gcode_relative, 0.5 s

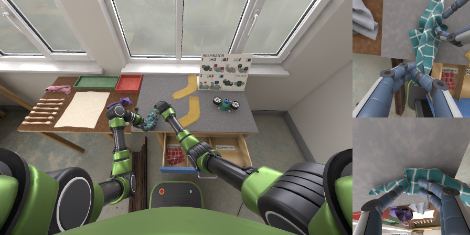R 637 158 801, 8 43 -90, -98 18 0, 28, tips 0 -23 145, 12 22 146, -12 22 146. L 515 239 854, 21 0 -98, -1 -100 0, 0, tips 0 3 144, 12 2 146, -12 -2 147. Base. Head 0 57. Camera 104 2 1601, 54 0 -84, 0 -100 0

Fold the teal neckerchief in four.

T1 G91 G1 X-0.1 Y2.0 Z-7.0 A0.0 B0.0 C0.0 S28.8
T2 G91 G1 X0.0 Y0.0 Z0.0 A0.0 B0.0 C0.0 S0.4
